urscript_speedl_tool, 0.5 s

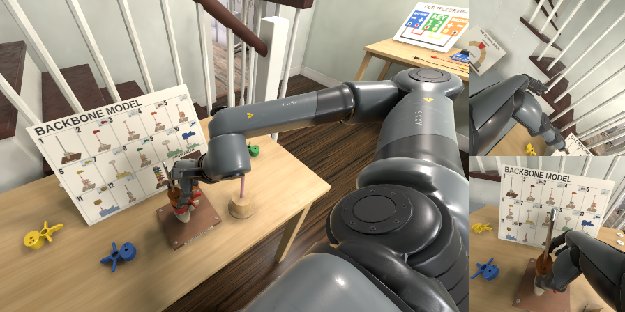R -145 438 294, -39 88 -27, -45 7 89, 27, tips 17 16 124, 26 75 125, 6 45 63, -14 43 56. L -563 67 -19, 22 28 93, 97 -10 -21, 96, tips 17 13 122, 29 -106 123, 6 -107 125, -18 -107 121. Base. Head -36 45. Camera 1327, 0 71 70, 100 0 0

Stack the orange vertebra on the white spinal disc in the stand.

speedl(in_tool([0.000, 0.000, 0.000, 0.00, 0.00, 0.00]), a=5) # right
rq_move(90) # right
set_thumb([-0.003, -0.079, 0.004]) # right
set_index([0.009, 0.093, 0.007]) # right
set_middle([0.000, 0.000, 0.016]) # right
set_ring([0.000, -0.004, 0.013]) # right
speedl(in_tool([0.000, 0.000, 0.000, 0.00, 0.00, 0.00]), a=5) # left
rq_move(0) # left
set_thumb([0.000, 0.000, 0.000]) # left
set_index([0.000, 0.000, 0.000]) # left
set_middle([0.000, 0.000, 0.000]) # left
set_ring([0.000, 0.000, 0.000]) # left
set_base([0.000, 0.000, 0.000])
set_head([0.00, 0.00])
